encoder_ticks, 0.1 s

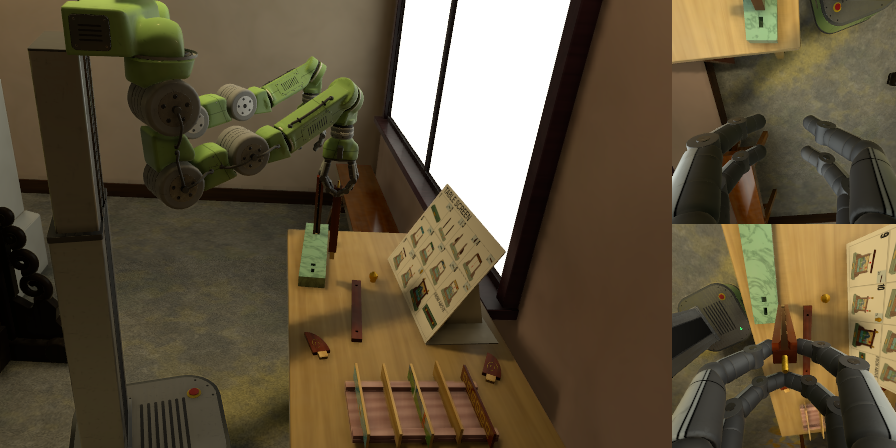R joints -19 4 89 23 104 162 148, 524 -55 294, -1 -5 -100, 93 -38 1, 16, tips 18 -15 146, 18 17 146, -18 5 141, -18 -5 141. L joints 24 29 59 23 123 144 78, 583 423 268, 0 0 -100, -93 36 0, 37, tips 18 27 146, 18 -27 147, -18 -27 147, -18 27 147. Torso joints 730. Base. Camera 38 -1317 842, 33 84 -43, 94 -32 8
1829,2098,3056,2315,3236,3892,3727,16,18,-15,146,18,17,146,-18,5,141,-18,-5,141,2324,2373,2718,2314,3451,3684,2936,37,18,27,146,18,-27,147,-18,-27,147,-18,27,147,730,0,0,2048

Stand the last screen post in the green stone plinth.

1772,2043,3086,2337,3217,3914,3745,1,18,18,126,18,-30,113,-18,-28,117,-18,28,117,2323,2373,2717,2314,3452,3683,2937,38,18,27,147,18,-27,147,-18,-27,147,-18,27,147,730,0,0,2048
